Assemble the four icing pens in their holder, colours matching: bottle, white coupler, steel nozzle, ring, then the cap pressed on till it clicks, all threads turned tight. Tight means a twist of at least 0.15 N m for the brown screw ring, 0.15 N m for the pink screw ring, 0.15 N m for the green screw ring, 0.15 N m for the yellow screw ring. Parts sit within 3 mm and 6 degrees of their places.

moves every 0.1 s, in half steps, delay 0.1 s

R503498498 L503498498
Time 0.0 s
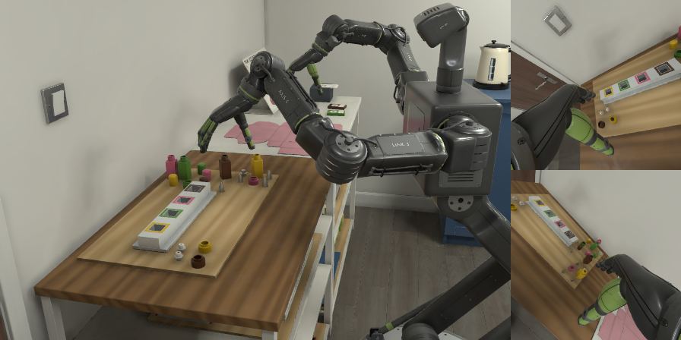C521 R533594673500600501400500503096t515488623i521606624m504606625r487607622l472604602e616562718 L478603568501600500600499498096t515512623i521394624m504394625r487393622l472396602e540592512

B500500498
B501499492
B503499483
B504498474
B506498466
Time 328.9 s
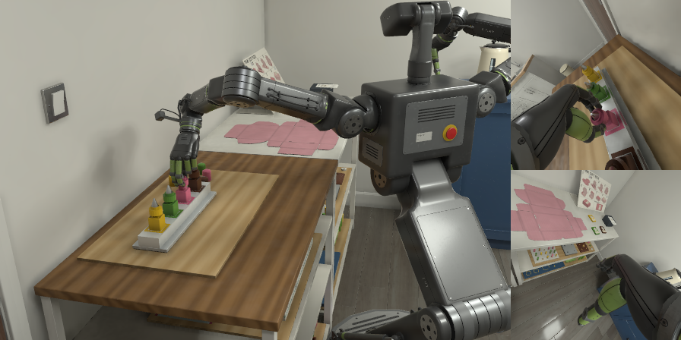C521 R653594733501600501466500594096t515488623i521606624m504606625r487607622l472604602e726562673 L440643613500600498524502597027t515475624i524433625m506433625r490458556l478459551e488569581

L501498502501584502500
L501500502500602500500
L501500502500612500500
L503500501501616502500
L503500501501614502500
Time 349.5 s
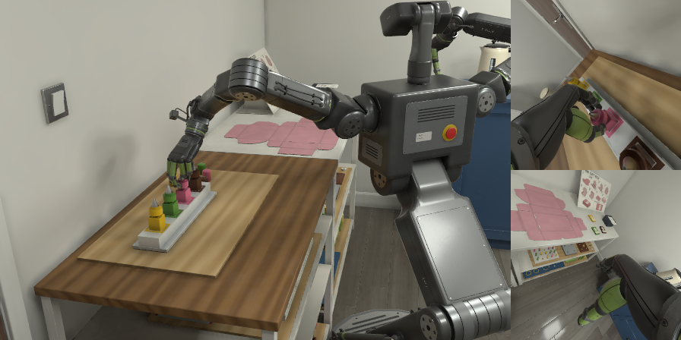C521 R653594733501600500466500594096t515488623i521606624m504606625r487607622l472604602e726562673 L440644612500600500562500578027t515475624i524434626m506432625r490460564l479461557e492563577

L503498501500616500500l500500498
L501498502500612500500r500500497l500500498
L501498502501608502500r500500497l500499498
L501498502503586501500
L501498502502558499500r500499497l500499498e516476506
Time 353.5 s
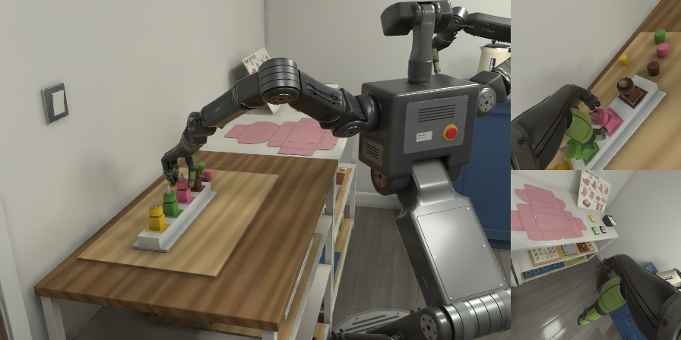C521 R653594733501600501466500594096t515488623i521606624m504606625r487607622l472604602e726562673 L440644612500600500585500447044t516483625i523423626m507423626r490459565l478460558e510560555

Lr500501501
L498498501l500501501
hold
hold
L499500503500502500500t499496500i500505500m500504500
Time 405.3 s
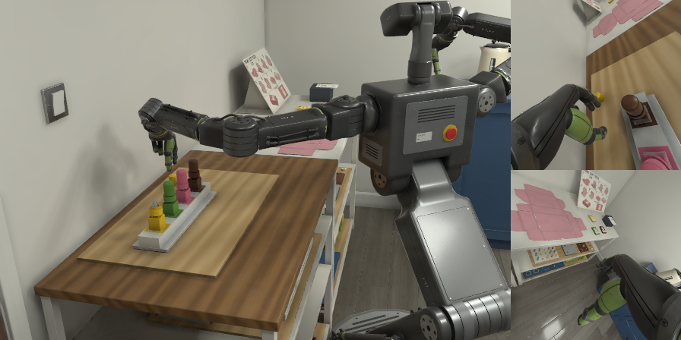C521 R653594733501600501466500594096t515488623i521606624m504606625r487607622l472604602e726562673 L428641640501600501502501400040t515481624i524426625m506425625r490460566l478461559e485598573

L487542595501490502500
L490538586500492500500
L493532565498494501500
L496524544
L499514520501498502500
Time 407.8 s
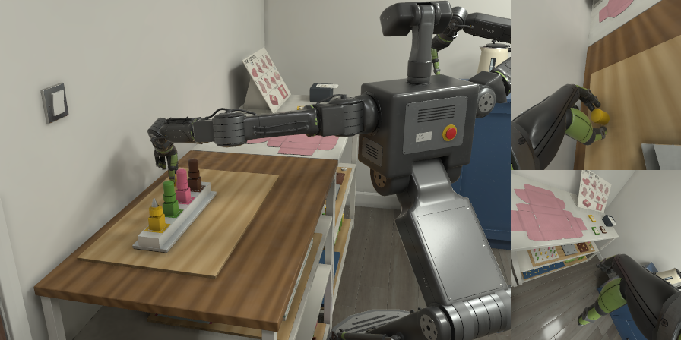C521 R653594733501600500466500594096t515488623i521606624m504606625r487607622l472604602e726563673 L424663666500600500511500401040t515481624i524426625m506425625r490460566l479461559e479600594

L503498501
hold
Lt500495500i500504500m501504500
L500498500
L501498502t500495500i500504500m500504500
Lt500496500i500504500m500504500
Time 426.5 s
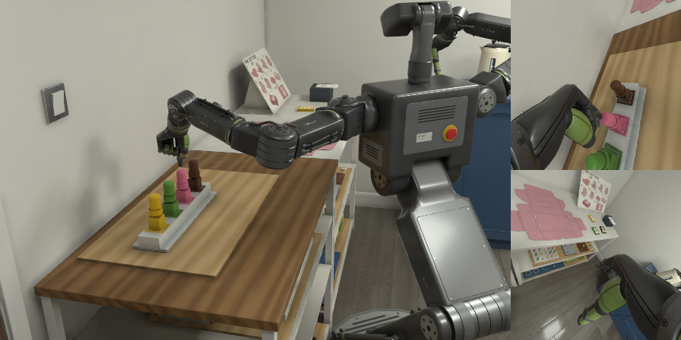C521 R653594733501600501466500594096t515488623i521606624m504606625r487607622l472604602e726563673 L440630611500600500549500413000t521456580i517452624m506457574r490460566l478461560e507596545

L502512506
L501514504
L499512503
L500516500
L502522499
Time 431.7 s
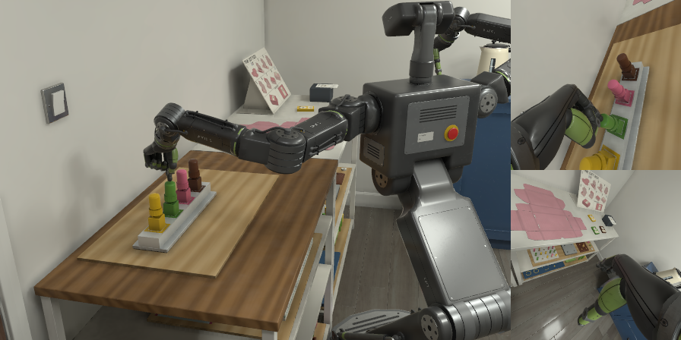C521 R654594733500600500466500594096t515488623i521606624m504606625r487607622l472604602e726563673 L434633591499600501549501413000t521456580i518458622m506457574r490460566l478461560e511599543

Li498492503
L499526491i498491504
L499514491i498489504
L498502494i498489504
L498494501i498490503
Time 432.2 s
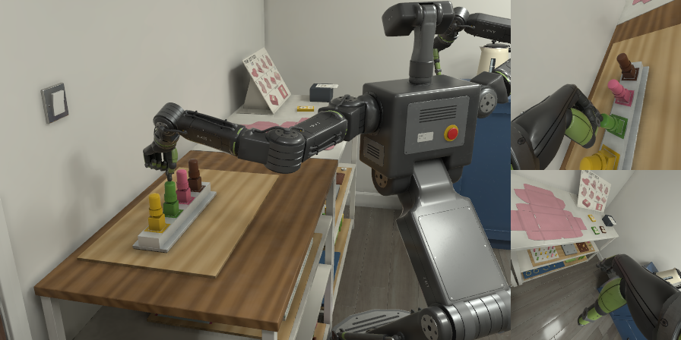C521 R654594733500600501466500594096t515488623i521606624m504606625r487607622l472604602e726562673 L434633591500600500549500413000t521456580i518456623m506457574r490460566l478461560e511598543

L499488503i498491502
L500484500
L497478485i500502500
L491476465i501503499
L482484437i501503499
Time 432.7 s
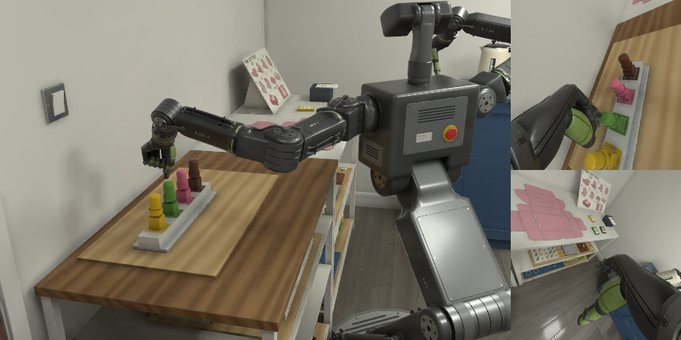C521 R653594733501600501466500594096t515488623i521606624m504606625r487607622l472604602e726563673 L433630589501600499549499413000t521456580i517449626m506457574r490460566l478461560e511597543

L477492419
L479498425i500502500
L484502444
L492504470i500501500
L497504488
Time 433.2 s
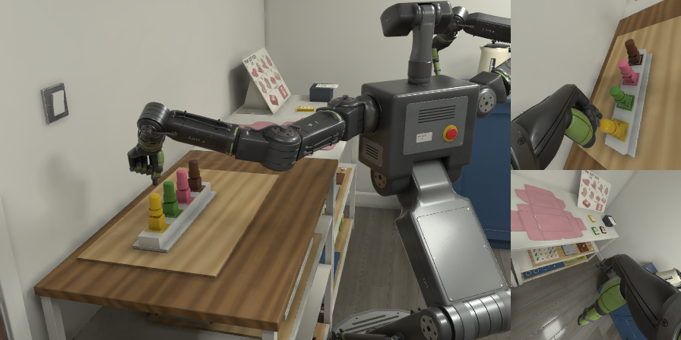C521 R653594733501600501466500594096t515488623i521606624m504606625r487607622l472604602e726563673 L428628571501600500549500413000t521456580i517453624m506457574r490460566l478461560e509596544

L499504498
hold
hold
hold
hold
L501506502
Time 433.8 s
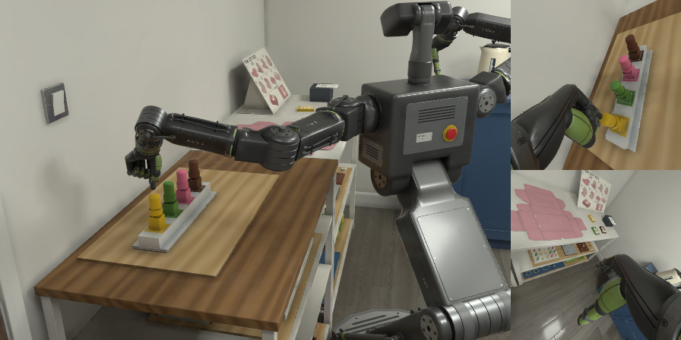C521 R653594733501600501466500594096t515488623i521606624m504606625r487607622l472604602e726563673 L428629569501600499549499413000t521456580i517452624m506457574r490460566l478461560e508597545

L501514502
L501514502
L501512502
L503512501
L503518498
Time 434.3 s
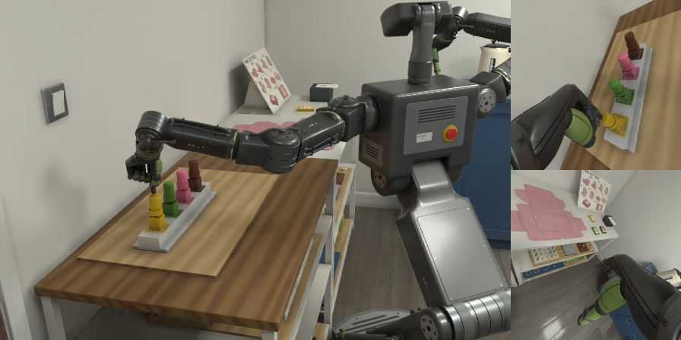C521 R653594733501600501466500594096t515488623i521606624m504606625r487607622l472604602e726563673 L428632569500600500549500413000t521456580i518454624m506457574r490460566l478461560e509598544

L502526496
L498532494i499496501
L497536492
L499538491i498492503
L499538488
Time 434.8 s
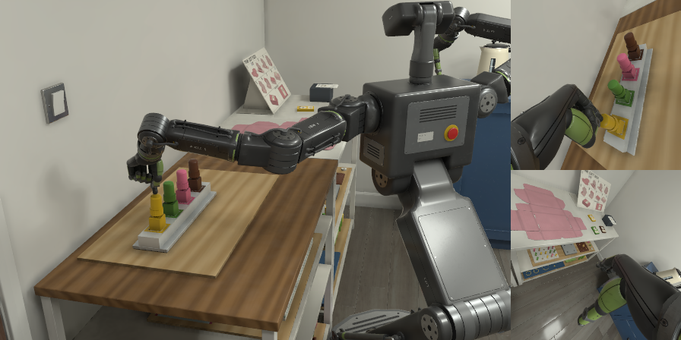C521 R654595733500600500466500594096t515488623i521606624m504606625r487607622l472604602e726563673 L428633570499600501549502413000t521456580i518459621m506457574r490460566l478461560e509599544

L501536487i498489504
L499528488i498488504
L499518491i497487504
L498506494i498488504
L499496498i497487504
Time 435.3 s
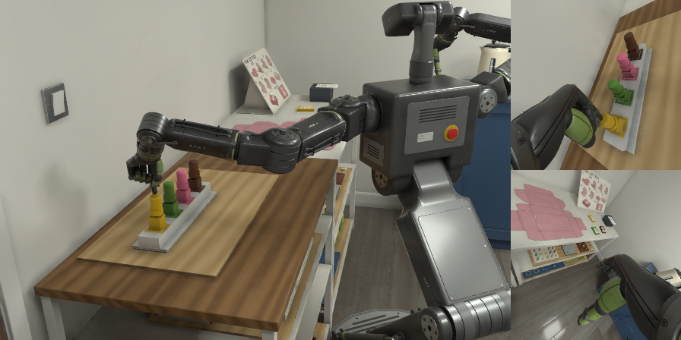C521 R653594733500600501466500594096t515488623i521606624m504606625r487607622l472604602e726562673 L428633569500600500549500413000t521456580i518454623m506457574r490460566l478461560e508599545

L500490500i498492502
L501488502
L501486504i500502500
L501486504i501506499
L502490503i501507499
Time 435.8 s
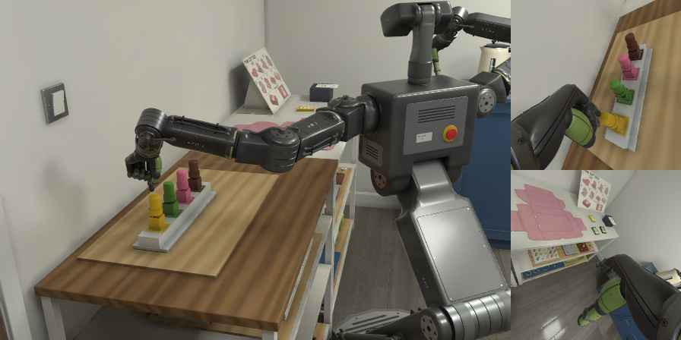C521 R653594733501600501466500594096t515488623i521606624m504606625r487607622l472604602e726563673 L428630569501600499549499413000t521456580i516445626m506457574r490460566l478461560e508597544

hold
hold
hold
L503476501i500499500
L507454500
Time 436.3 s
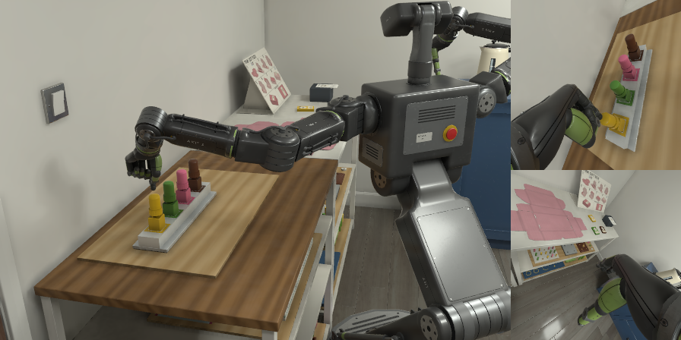C521 R653594733501600501466500594096t515488623i521606624m504606625r487607622l472604602e726562673 L428629568501600499549499413000t521456580i517453624m506457574r490460566l478461560e508597545

L522442497
L540438492
L560444486i500498501
L570454482
L568466483
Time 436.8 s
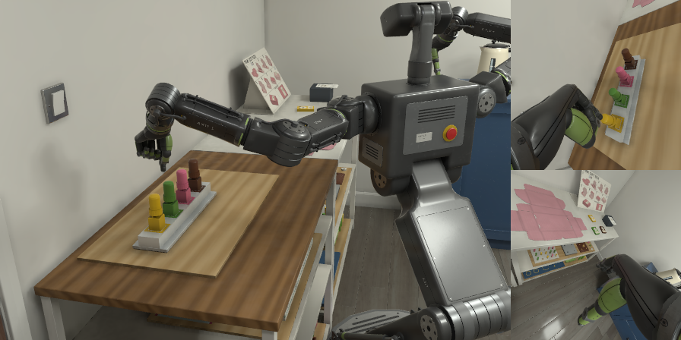C521 R653594733501600501466500594096t515488623i521606624m504606625r487607622l472604602e726563673 L438615566500600499549499413000t521456580i518454624m506457574r490460566l478461560e514592541

L559474487
L539482493
L522490497
L510496501
L503496501
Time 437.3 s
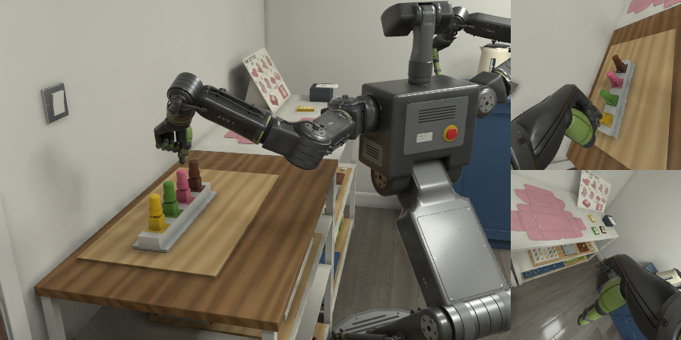C521 R653594733501600501466500594096t515488623i521606624m504606625r487607622l472604602e726562673 L449610563500600499549499413000t521456580i518452625m506457574r490460566l478461560e524592535

hold
L501498502
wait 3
Lt499500508i499491502m500500504
Lt498508530i499472505m499496522
Lt495533543i503454502m498475542l501500500
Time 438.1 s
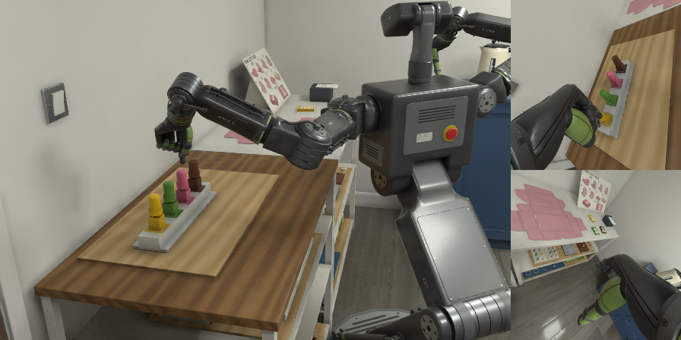C521 R653594733501600501466500594096t515488623i521606624m504606625r487607622l472604602e726562673 L449609562501600499549499413000t521456585i517449626m506457577r490460566l478461560e524592535

Lt495551533i505452498m500451543
Lt496546514i506467496m501443527
Lt498528500i504481495m502463508
Lt499512498m501481500
Lt500505499m500493500
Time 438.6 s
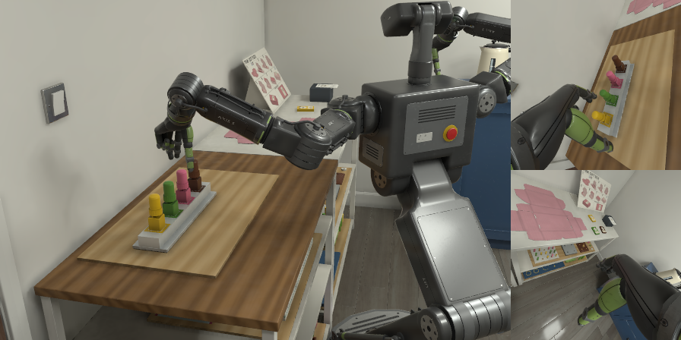C521 R653594733501600501466500594096t515488623i521606624m504606625r487607622l472604602e726562673 L449609562501600499549499413095t515509624i523398626m506399625r490460566l478461560e524592535

hold
hold
hold
hold
hold
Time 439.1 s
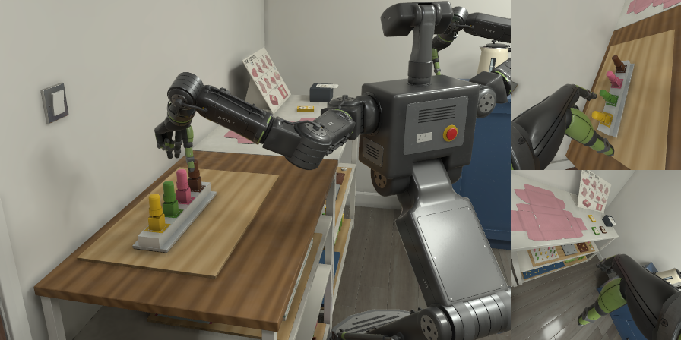C521 R653594733501600501466500594096t515488623i521606624m504606625r487607622l472604602e726562673 L449609562501600499549499413096t515512623i523398626m506393625r490460566l478461560e524592535

hold
hold
hold
hold
hold
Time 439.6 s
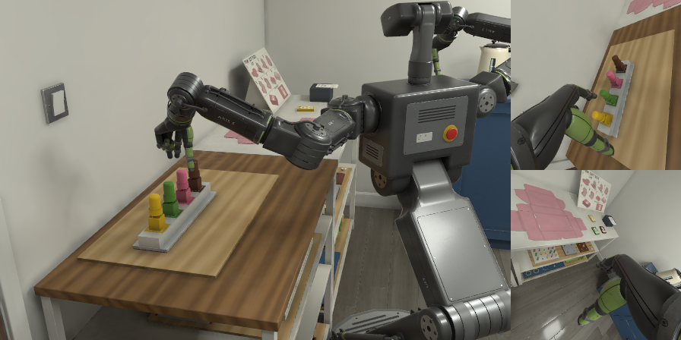C521 R653594733501600501466500594096t515488623i521606624m504606625r487607622l472604602e726562673 L449609562501600499549499413096t515512623i523398626m506393625r490460566l478461560e524592535

done
